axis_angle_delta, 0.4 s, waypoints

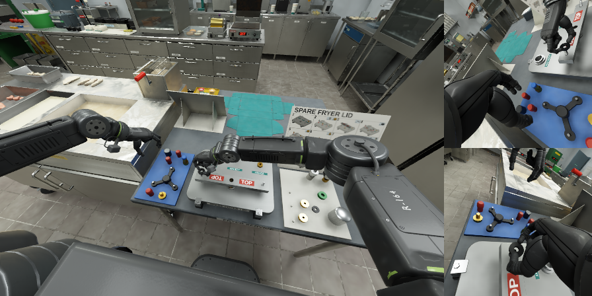R 428 154 924, -23 14 -96, 50 86 0, 12, tips 14 22 91, 14 56 92, 5 38 53, -8 35 47, -18 35 43. L 444 351 1004, 0 0 -100, -82 57 0, 51, tips 12 -7 104, 20 -71 105, 5 -71 105, -8 -34 55, -18 -33 50. Base. Camera 130 16 1439, 64 12 -76, 18 -98 0

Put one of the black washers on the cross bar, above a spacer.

right position: 0.0 0.0 -1.0; gripper: 0.0; thumb: 0.1 0.4 -0.2; index: 0.1 -0.7 -0.2; middle: 0.0 0.0 0.0; ring: 0.0 -0.1 0.0; little: 0.1 -0.1 0.1
left gripper: 5.1; thumb: 0.0 0.0 0.0; index: 0.0 0.0 0.0; middle: 0.0 0.0 0.0; ring: 0.0 0.0 -0.1; little: 0.0 0.0 0.0
base: 0.0 0.0 0.0
